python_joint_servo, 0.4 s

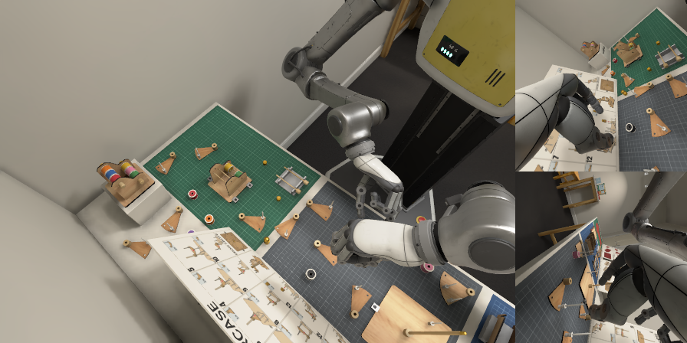R joints 27 27 -61 131 32 -45 -39, 434 119 96, 53 48 -69, -42 86 28, 24, tips 14 23 134, 16 79 135, 7 47 80, -11 43 71. L joints 37 56 -41 134 46 -67 17, 569 160 173, 24 4 -97, -59 80 -12, 24, tips 14 -23 134, 16 -79 135, 7 -47 80, -11 -44 72. Torso joints 748. Base. Camera 773 181 737, -24 -43 -87, -84 55 -4
right.servo_j([0.469, 0.474, -1.073, 2.278, 0.563, -0.786, -0.685])
right.gripper.move(0.024)
right.move_thumb(0.014, 0.023, 0.134)
right.move_index(0.016, 0.079, 0.135)
right.move_middle(0.007, 0.047, 0.080)
right.move_ring(-0.011, 0.043, 0.071)
left.servo_j([0.639, 0.980, -0.718, 2.344, 0.797, -1.168, 0.305])
left.gripper.move(0.024)
left.move_thumb(0.014, -0.023, 0.134)
left.move_index(0.016, -0.079, 0.135)
left.move_middle(0.007, -0.047, 0.080)
left.move_ring(-0.011, -0.044, 0.072)
torso.move(0.748)
base.move(0.000, 0.000, 0.000)

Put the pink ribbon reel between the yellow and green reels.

right.servo_j([0.634, 0.470, -1.223, 2.191, 0.739, -0.640, -0.947])
right.move_index(0.016, 0.078, 0.135)
left.servo_j([0.639, 0.981, -0.717, 2.344, 0.798, -1.168, 0.306])
left.move_index(0.016, -0.078, 0.135)
left.move_middle(0.006, -0.047, 0.080)
